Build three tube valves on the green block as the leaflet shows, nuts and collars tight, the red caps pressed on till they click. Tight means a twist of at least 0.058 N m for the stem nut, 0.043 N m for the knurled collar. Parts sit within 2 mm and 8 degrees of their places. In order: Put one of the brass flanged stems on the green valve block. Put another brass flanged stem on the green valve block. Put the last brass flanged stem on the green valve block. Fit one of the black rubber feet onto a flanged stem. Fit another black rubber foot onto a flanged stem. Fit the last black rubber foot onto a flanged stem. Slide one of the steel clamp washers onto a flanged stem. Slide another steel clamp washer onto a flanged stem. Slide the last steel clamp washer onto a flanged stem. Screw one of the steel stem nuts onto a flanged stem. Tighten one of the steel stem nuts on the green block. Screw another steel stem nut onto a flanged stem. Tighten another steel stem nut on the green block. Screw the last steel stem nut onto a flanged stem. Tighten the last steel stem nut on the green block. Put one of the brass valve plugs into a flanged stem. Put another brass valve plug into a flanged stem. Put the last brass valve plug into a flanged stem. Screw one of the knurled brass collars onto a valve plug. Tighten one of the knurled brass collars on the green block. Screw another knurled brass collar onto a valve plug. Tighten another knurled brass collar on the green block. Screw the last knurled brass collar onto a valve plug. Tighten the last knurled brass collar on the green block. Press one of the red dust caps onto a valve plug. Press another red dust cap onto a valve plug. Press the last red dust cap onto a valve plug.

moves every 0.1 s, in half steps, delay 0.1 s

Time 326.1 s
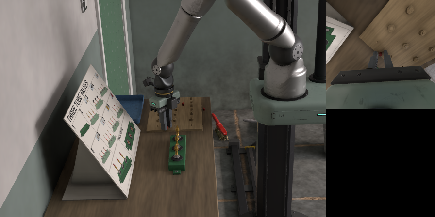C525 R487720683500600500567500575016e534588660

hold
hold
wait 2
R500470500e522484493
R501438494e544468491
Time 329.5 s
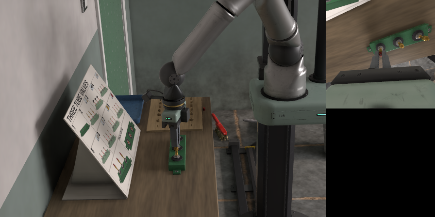C525 R495705624500600500530500596008e559585639

R500514500
R500516500
R500516500
hold
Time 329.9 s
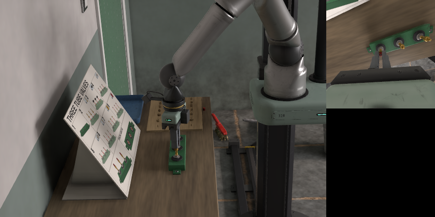C525 R494706624500600500530500596008e558585639

hold
R500506500
R500500500
R500498500
R500498500500500500510
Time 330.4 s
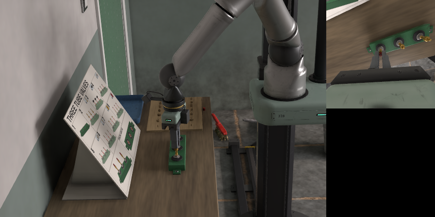C525 R494706624500600500530500596008e559585639

R500498500500500500508
hold
hold
R501496502
R501468506
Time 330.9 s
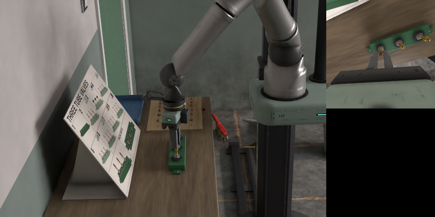C525 R494706624500600500530500596016e559585639

R505444516
R514460548500498500500
R520488584502496499500
R523508601500494500500
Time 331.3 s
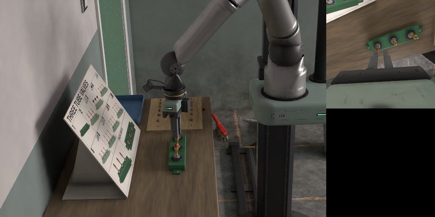C525 R496698629500600500529500596016e562579644

R524516603500494500500
R524520603502496499500
R526522602502496499500
R527522603500494500500
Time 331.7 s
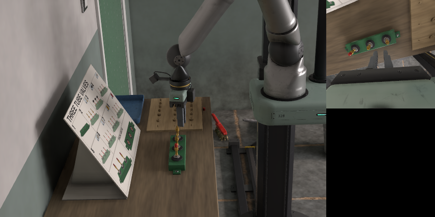C525 R501701652500600500525500597016e561574655

R525520605500494500500
R526520602500494500500
R528522601
R530520601502496499500
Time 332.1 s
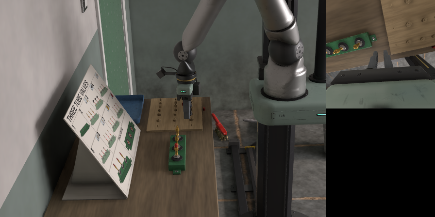C525 R507705675500600499521501598016e557571666

R532520600502494499500
R535520598500494500500
R538520599500496500500
R540520598500496500500
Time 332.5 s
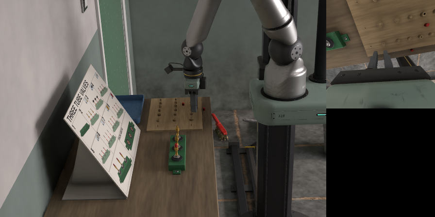C525 R514710697500600500517500599016e551571679

R542520594502494499500
R538516580
R530512559500498500500
R516508533500498500500
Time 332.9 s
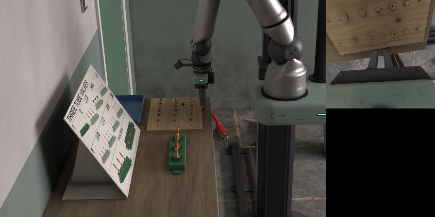C525 R523714718500600500513500599016e547572693

hold
hold
hold
R500522500
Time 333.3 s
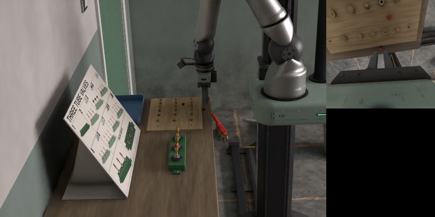C525 R525715722500600500512500599016e547572697

R500540500
R498536501
R500520500
R500510500
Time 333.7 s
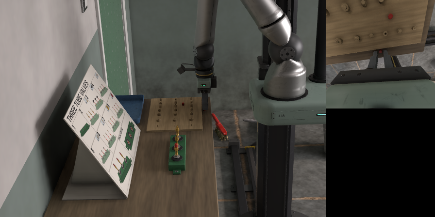C525 R524721722500600500513500599016e541576702

hold
hold
R500498500500500500484
hold
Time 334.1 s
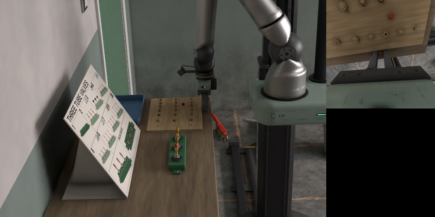C525 R524723722500600500513500599016e540577704

hold
hold
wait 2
R499472494e519484462
R494444483e542468431
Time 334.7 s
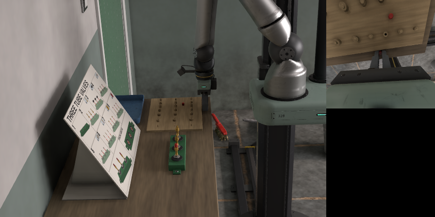C525 R525722722500600500513500599008e540576704

R484448451e544472423
R474466424e532484423
R469478409
R468482404
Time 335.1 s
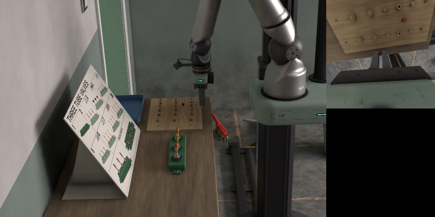C525 R520711709500600500513500599008e549571688

R467484405
R466484404
R467486402
R468486404
